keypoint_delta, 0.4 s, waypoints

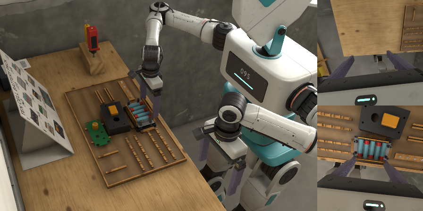R 10 1087 1201, 0 100 0, -44 0 90, 109. L 208 893 703, 0 100 0, -50 0 86, 128. Base. Camera 1154, 3 67 74, 100 -5 0

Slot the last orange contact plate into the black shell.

R501507500497500504501500495 L500500500 B500500500
